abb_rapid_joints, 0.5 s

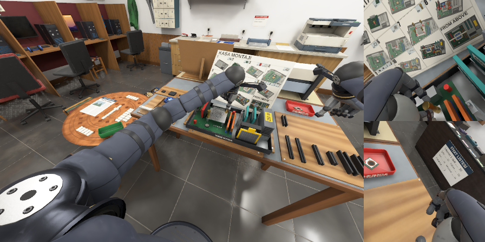R joints 99 24 -95 42 -119 84 -106, 747 -343 921, 0 1 -100, 56 -83 -1, 25, tips 17 19 106, 16 75 108, 6 44 74, -10 40 66, -21 39 60. L joints 73 8 -52 69 31 -89 43, 698 44 890, 1 1 -100, -100 -2 -2, 3, tips 13 -34 124, 17 -59 126, 7 -45 69, -10 -42 62, -21 -41 56. Torso joints 544. Base. Camera 125 36 1261, 66 32 -68, 44 -90 0
T_ROB_R: MoveAbsJ [98.5,24.2,-94.7,42.1,-119.1,84.2,-106.0], vmax, fine, tool0;
T_ROB_R: g_MoveTo 24.9;
T_ROB_R: Set_thumb [16.7,19.1,106.4];
T_ROB_R: Set_index [16.3,74.6,107.8];
T_ROB_R: Set_middle [6.2,43.6,74.3];
T_ROB_R: Set_ring [-10.1,40.3,65.9];
T_ROB_R: Set_little [-21.4,38.8,59.6];
T_ROB_L: MoveAbsJ [73.2,8.3,-51.7,69.5,31.1,-88.7,42.9], vmax, fine, tool0;
T_ROB_L: g_MoveTo 3.1;
T_ROB_L: Set_thumb [13.4,-33.8,124.2];
T_ROB_L: Set_index [17.5,-58.8,125.9];
T_ROB_L: Set_middle [7.1,-45.0,69.0];
T_ROB_L: Set_ring [-10.0,-41.9,61.8];
T_ROB_L: Set_little [-21.4,-40.7,55.6];
Set_torso [543.6];
Set_base [0.0,0.0,0.0];

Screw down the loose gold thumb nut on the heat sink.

T_ROB_R: MoveAbsJ [98.5,24.1,-94.7,42.0,-119.1,84.2,-106.1], vmax, fine, tool0;
T_ROB_R: g_MoveTo 25.4;
T_ROB_R: Set_thumb [16.8,19.0,106.4];
T_ROB_R: Set_index [16.2,75.1,107.8];
T_ROB_R: Set_middle [6.2,43.6,73.9];
T_ROB_R: Set_ring [-10.2,40.6,65.3];
T_ROB_R: Set_little [-21.1,38.8,59.7];
T_ROB_L: MoveAbsJ [73.2,8.3,-51.6,69.4,31.1,-88.7,42.9], vmax, fine, tool0;
T_ROB_L: g_MoveTo 0.0;
T_ROB_L: Set_thumb [12.4,-49.8,120.2];
T_ROB_L: Set_index [21.8,-42.8,121.0];
T_ROB_L: Set_middle [7.0,-45.0,68.3];
T_ROB_L: Set_ring [-10.0,-41.9,62.0];
T_ROB_L: Set_little [-21.0,-40.7,55.6];
Set_base [0.1,0.0,0.0];
